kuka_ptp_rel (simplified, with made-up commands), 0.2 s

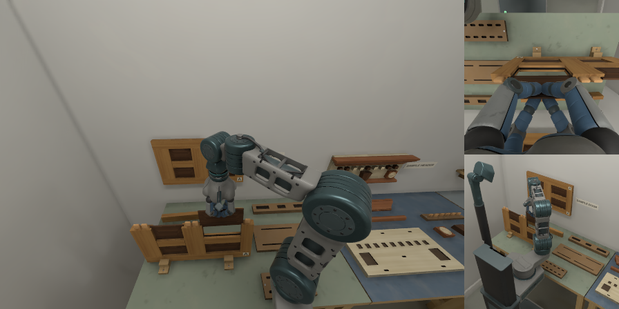R joints 10 -59 -11 104 0 87 4, 401 178 322, 0 0 -100, 70 71 0, 7, tips 0 -12 157, 12 0 156, 0 15 157, -15 0 157. Torso joints 586. Base. Camera 30 158 782, 85 -5 -52, -5 -100 0

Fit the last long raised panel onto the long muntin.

PTP_REL {A1 0.65, A2 -0.97, A3 0.29, A4 5.39, A5 0.21, A6 -5.68, A7 0.12}
GRIP(0.0)
